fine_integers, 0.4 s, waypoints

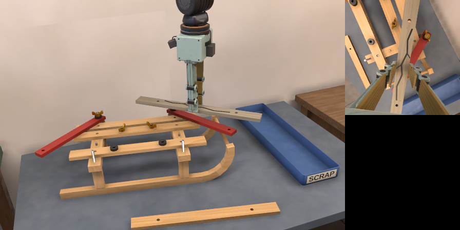R 720 87 240, 1 2 -100, 51 -86 -1, 39. Base. Camera -97 773 764, 72 -52 -47, -61 -79 -5
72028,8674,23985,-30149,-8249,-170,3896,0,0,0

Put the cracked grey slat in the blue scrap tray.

66714,-5206,24043,-31345,-2273,31,2938,4,-7,-3
